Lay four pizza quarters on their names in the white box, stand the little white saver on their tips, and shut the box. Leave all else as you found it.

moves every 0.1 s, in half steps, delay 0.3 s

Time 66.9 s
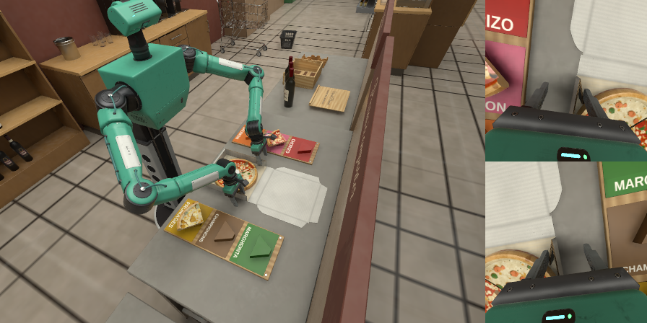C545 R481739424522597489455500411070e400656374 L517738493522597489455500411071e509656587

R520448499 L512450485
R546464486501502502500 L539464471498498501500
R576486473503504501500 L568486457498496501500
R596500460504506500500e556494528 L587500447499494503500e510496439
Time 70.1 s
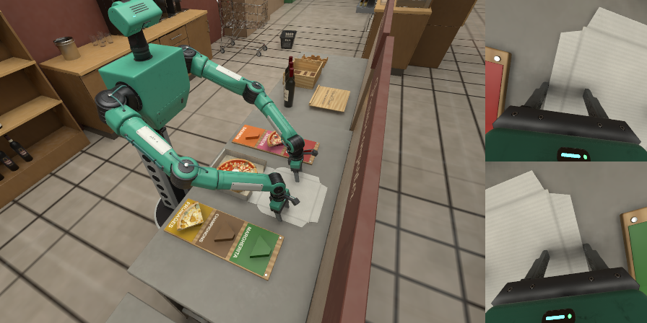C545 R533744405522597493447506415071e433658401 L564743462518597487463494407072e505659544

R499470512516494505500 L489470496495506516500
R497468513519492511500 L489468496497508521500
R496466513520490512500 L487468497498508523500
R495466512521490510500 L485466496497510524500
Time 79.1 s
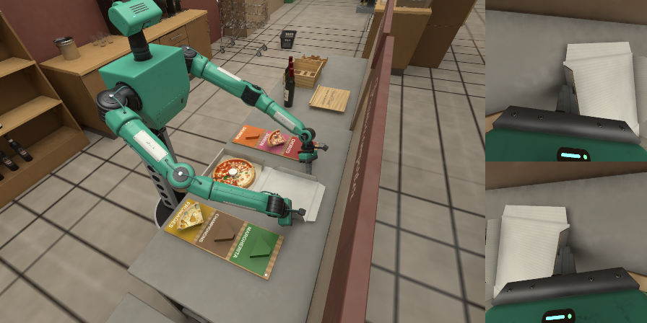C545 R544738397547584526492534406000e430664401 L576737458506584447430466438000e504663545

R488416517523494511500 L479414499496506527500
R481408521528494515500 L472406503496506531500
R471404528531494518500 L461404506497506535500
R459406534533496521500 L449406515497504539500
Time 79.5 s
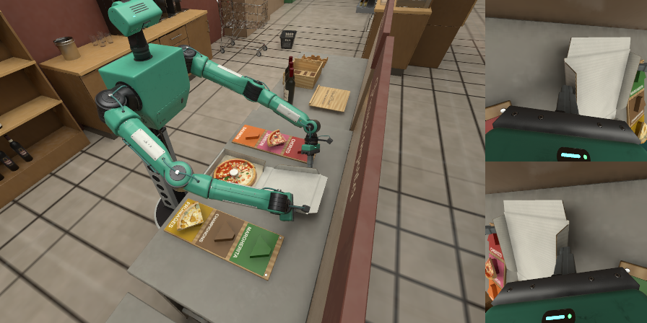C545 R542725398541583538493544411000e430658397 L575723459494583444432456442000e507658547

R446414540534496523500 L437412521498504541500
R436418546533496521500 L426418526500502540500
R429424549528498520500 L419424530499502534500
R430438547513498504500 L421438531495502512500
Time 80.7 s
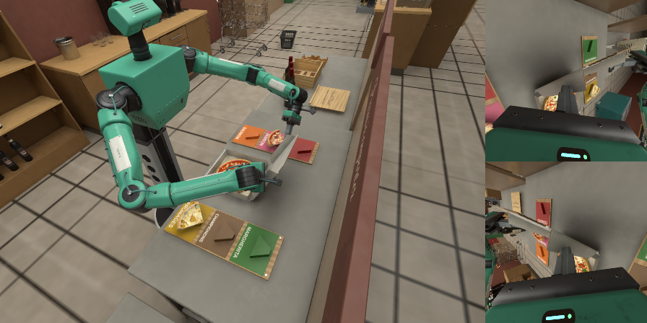C545 R511687415537571559498565424000e397655372 L542685474474571435439436453000e508656589

R418518550477496455500 L412514538476502456500
R421520549478498457500 L415518536478504457500
R420524550482498464500 L412520538480502465500
R416526551489498474500 L410522539486502476500
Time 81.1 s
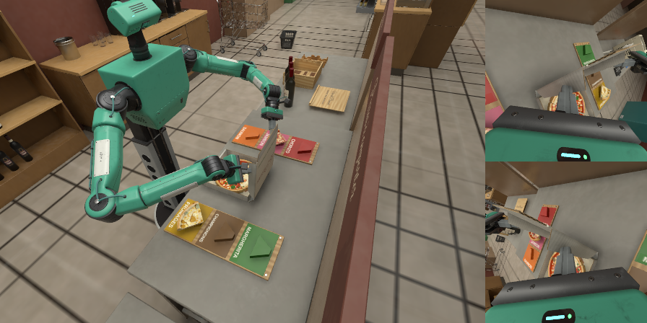C545 R493686424561564547517548414000e372656366 L525684483498563423420452463000e498659613

R421526549497498490500 L414524534494502492500
R430528544505498506500 L423524530501502506500
R438530540509498518500 L429528529506502517500e484492522
R439534540512498523500 L433532527511502521500e492488515
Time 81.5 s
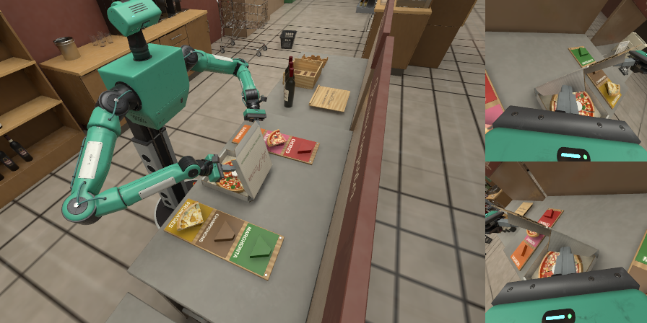C545 R477691433576552540528530409000e353659367 L508689491512552415410470469000e486662630

R446534534514498522500 L440532523512502523500
R456528529513498521500 L449526519510502524500
R472516521507498514500 L467514510
L483504502
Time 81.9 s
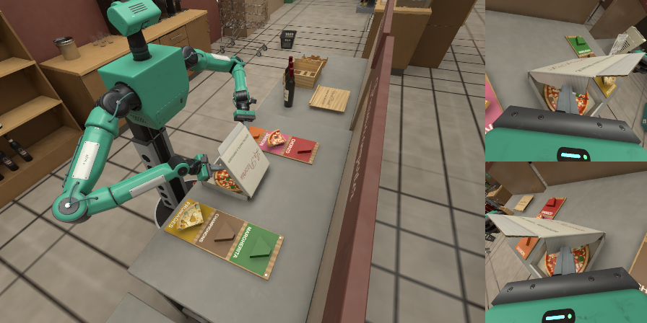C545 R464696439572555542525535410000e345659368 L496695497509555417412465468000e481661636

L490500498501502502500
L492498497
hold
R496500506 L492500497
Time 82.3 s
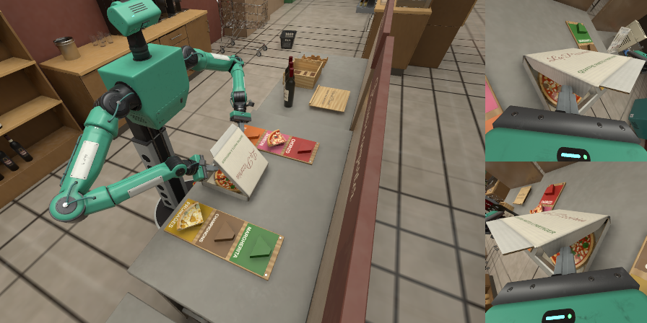C545 R457701443565561545521543412000e344658368 L488700501501560420417457466000e480660637

R488510511503498501500 L481508503499500503500
R476520514504498503500 L471520508500500504500
R469528518503500505500 L464526509504500507500
R469530518505500509500 L464530509505502509500
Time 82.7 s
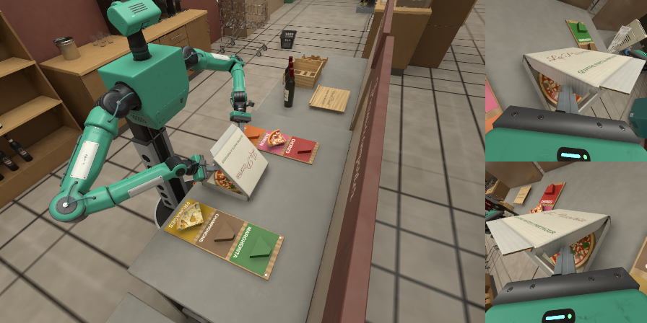C545 R457701443565561546521543412000e344658368 L488700501501561421417457466000e480660637

R474528515506500512500 L470528506505502513500
R480528514510500515500 L474528506506500517500
R480536514512498519500 L474536506510500520500
R479542515512498523500 L472542507512502523500
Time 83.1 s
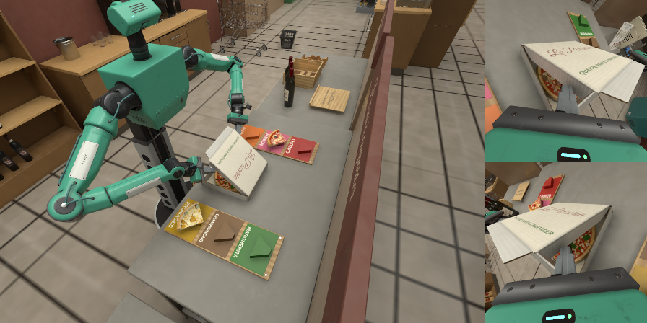C545 R452707445562562547519546413000e341659369 L483705503499562422419454465000e478661638

R480546514512500523500 L474546506512502523500
R483544515511500521500e519512502 L476544505512500523500
R487534513509500518500 L479536504509500518500
R490522507506500512500 L486524503506502512500
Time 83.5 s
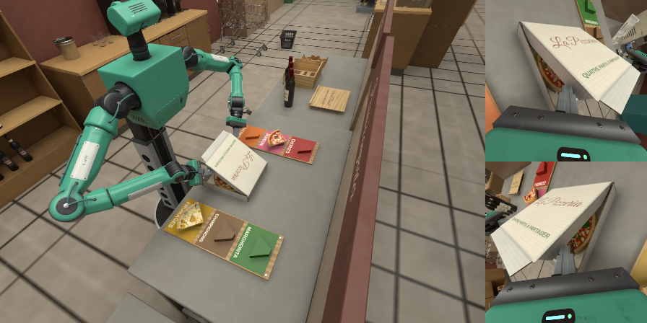C545 R447715447554567552513554417000e341660369 L478713506490567426425446461000e478662638

R490510494504500507500 L497512508504500507500
R489498479500498504510 L509504518504500504510
R486482467496494502508 L527498527510496502507
R482464464493488499516 L544496529517494503518
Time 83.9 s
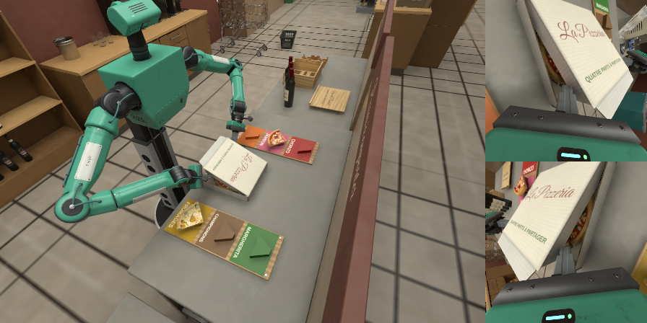C545 R445722449545570556505560420000e344662369 L476721507481570431433439458000e478665636

R478440478486474494500 L563492513530488501500e531490478
R478420500480462488530 L574490492540482500534e549508446
R483420520478456484500 L580486480545478500500e558518424
R489432530480456483513 L580486477545478500515e559516412
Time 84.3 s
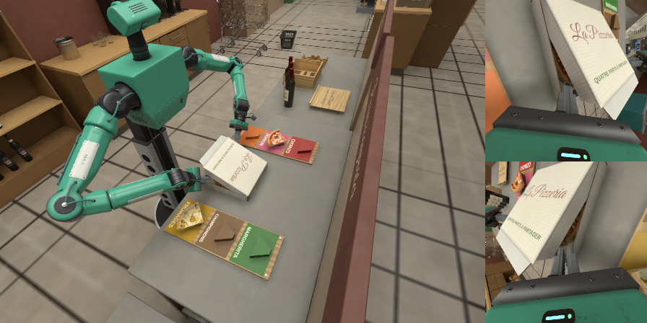C545 R442721444542571556506559420006e341655367 L480721511481573434435440453000e479661637

R493452539483454484500 L578486476547478499500
R498468546487452482514 L572486475545478500507
R504480552487452482500 L567490464538482499500
R506486557487452482513 L564494450526488498500
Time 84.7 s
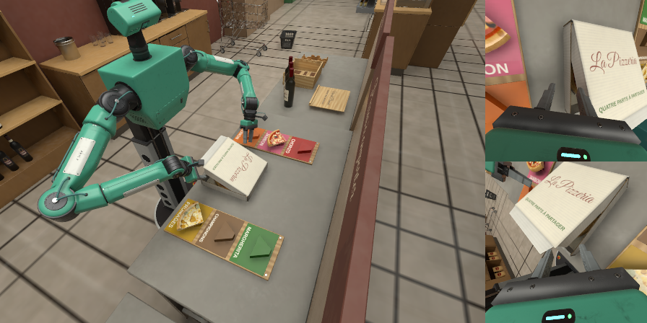C545 R439704445533576556538544418057e343650365 L498719509488590458444459428049e490663623

R510494560487452482500 L561502426513496498500
R512500559489454483506 L561510404
R513508552491464487500 L559514390500500500500
R513516543493476490500 L550518385
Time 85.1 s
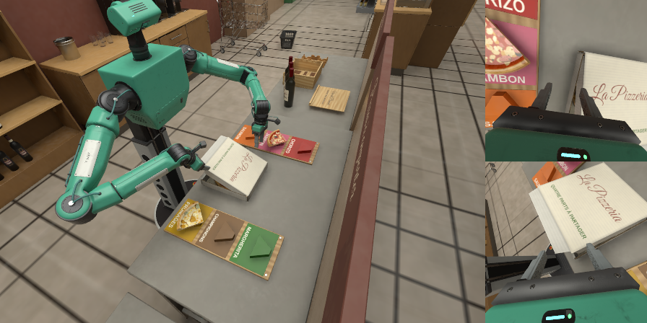C545 R439699455522579558569529434084e355655365 L513717500492598483455481413056e501665601

R512526532497488495500 L525524380499500498500
R512532523 L495532379
R508532516500500500500e518516509 L465538386
R506526512 L443542392
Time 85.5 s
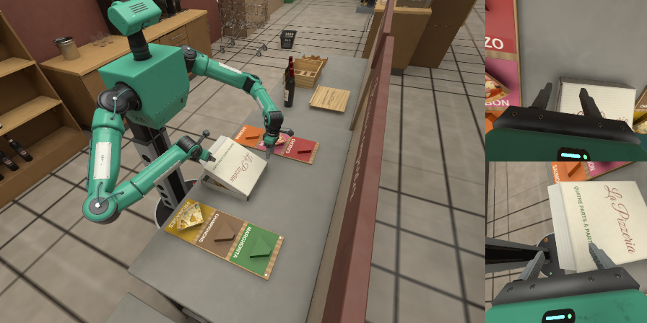C545 R443701466515581557587516454090e369663369 L526720478491598485456482412056e505666576

R504514507 L437544402
L438540408
L446532429
L454524454
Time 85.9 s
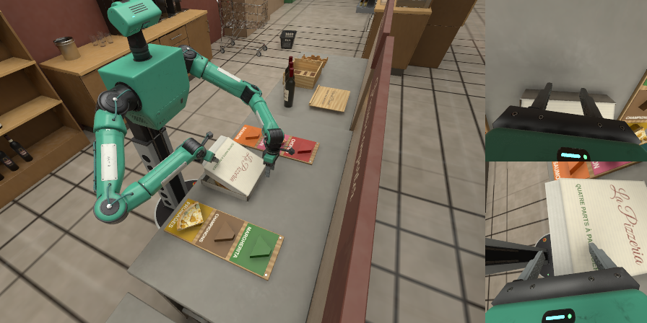C545 R445707470514581557588516455090e373667371 L521728454492599485456483412056e502670552

L465514484
L473508505
R500498504 L485502510
hold
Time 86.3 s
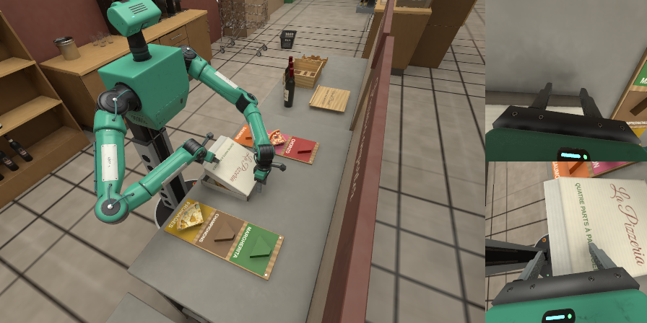C545 R445708470514581557588516455090e373668371 L510735437492599485455483412056e495672537

hold
hold
hold
hold
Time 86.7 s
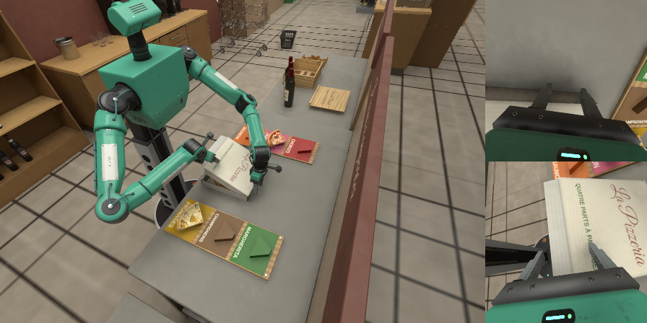C545 R445708470514581557588516455090e373668371 L506737438492598484455483412056e495674538

R500500504
hold
hold
hold
R509494500501502502500 L497500504
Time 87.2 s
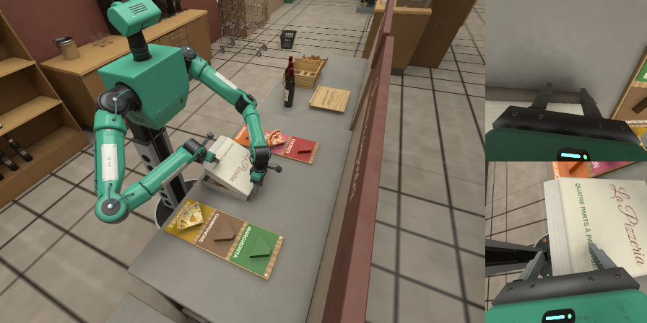C545 R445708470514581557588516455090e373668371 L506737438492598484455483412056e495674538

R516492496502502504500 L494500505
R520494495 L490498507
R515500495 L490498507500502500500
R508502498498500496500 L490498507
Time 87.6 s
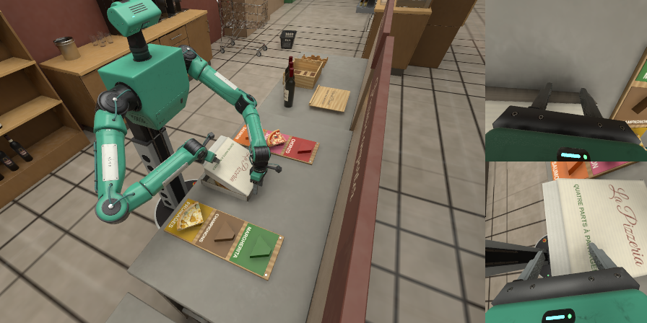C545 R447708470514581557587517455090e374668372 L506737438492598484455483412056e495674538

R503502501497500495500 L489498505
R501506502493500490500
R498508501491500487500
R498510501491502482500
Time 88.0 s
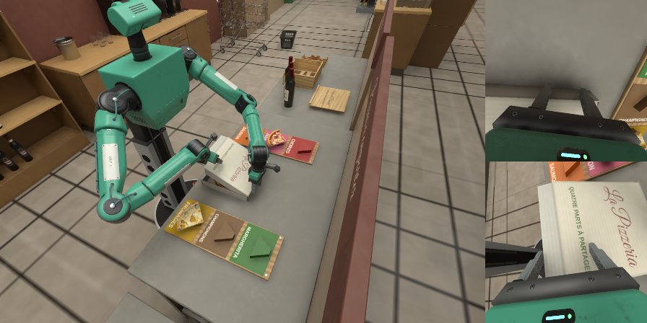C545 R449708469514581557588517455090e375668372 L504737439492598485455483413056e495674539

R499512503490502480500
R501512502490500480500
R504510500488500481500
R508510498488500481500
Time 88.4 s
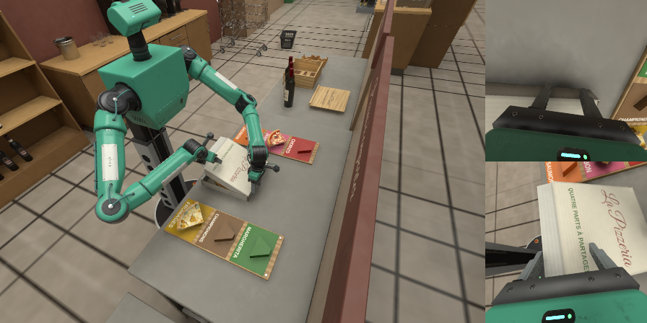C545 R449709469523582553589505454091e373668372 L504737439492598485455483412056e495675539

R509510495488502481500
R511510495491502482500
R514512493492502484500
R518512491491502487500
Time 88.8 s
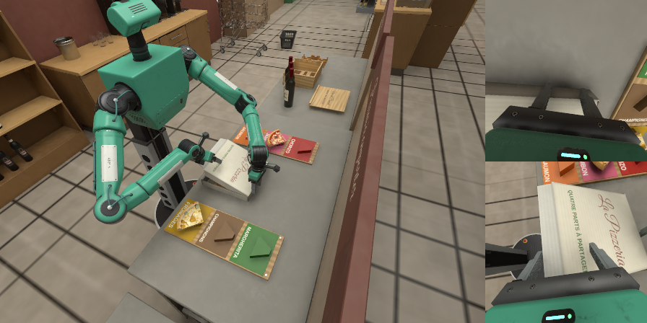C545 R448711469532582548589492455092e371670372 L504737439493599484455483412056e495674539

R520512490491502487500
R521516489492502488507
R522516486
R521518489
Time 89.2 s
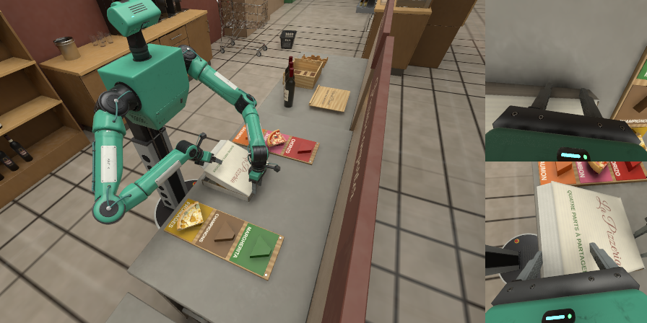C545 R449713469538580545588483455093e368672373 L505737439493599484455483412056e495674539

R514516493497502499500
R509516495500502500500
R507514496501500502500
R505510497
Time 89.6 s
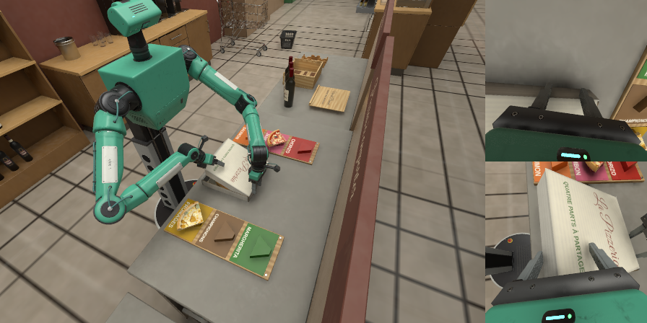C545 R452717467541580543587479455091e368673374 L504737439493599484455483412056e495674539

hold
hold
hold
R504510498501502506500
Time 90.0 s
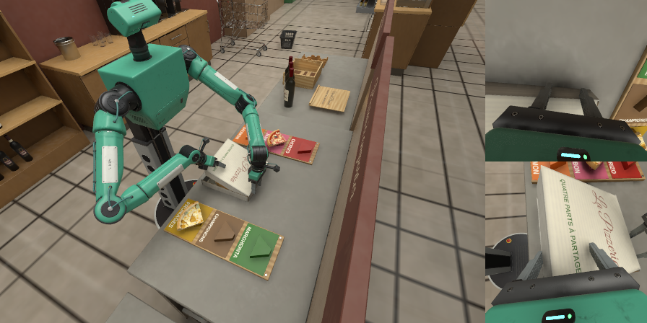C545 R453719466542580544587479455092e368673374 L504737439493599484455483412056e495674539

R505516497503502510500
R504522498505502513500
R502526499506502517500
R503524501507502514500
R504522500505502511500
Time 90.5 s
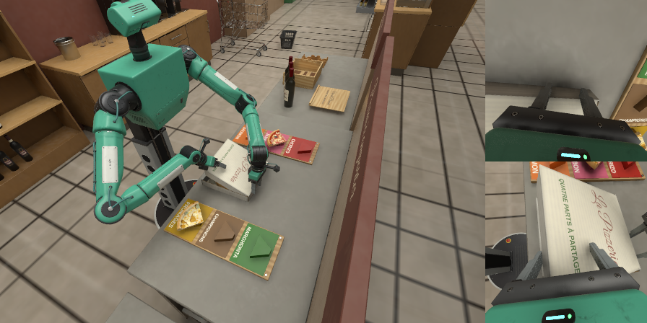C545 R454719466542580544587479455093e368673374 L504737439493599484455483412056e495674539

R501522502
R501520502498500501500e503502501
R499522503497500499500e502504504
R499522503499500498500e500506504
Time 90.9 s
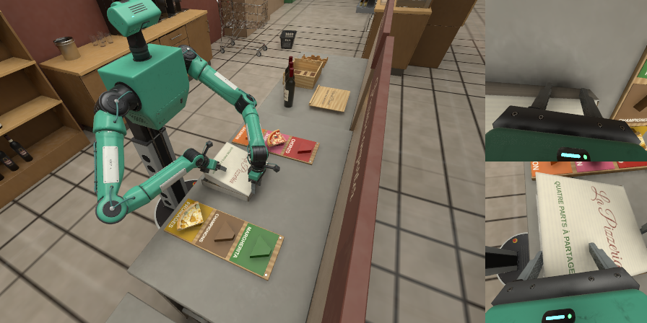C545 R453724466535581547588488454091e369674375 L504737439493599484455483412056e495674539

R499522503499500498500e498506505
R499520503
R497514504501502506500
R496512504505502513500
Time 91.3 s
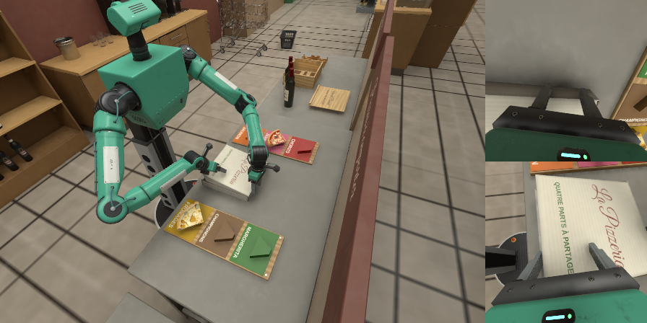C545 R453728466537581546588486455091e368675375 L504737439493599484455483412056e495674539

R494510505509500518500
R492508506510500520500
R492508506511500521500
R492508506511500521500
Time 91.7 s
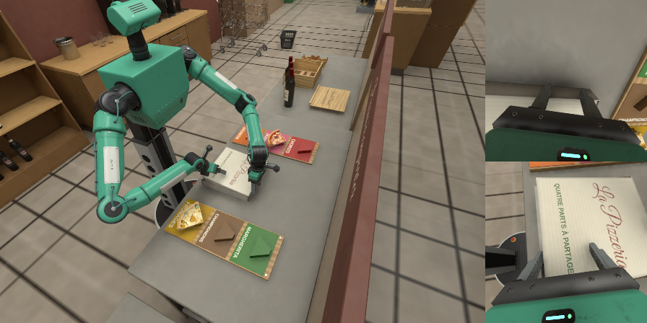C545 R452730467535581546588488454092e368676376 L504737439492599485455483412056e495674539

R494504505510500520510
R496502504508500516500
R497502504505500509492
hold
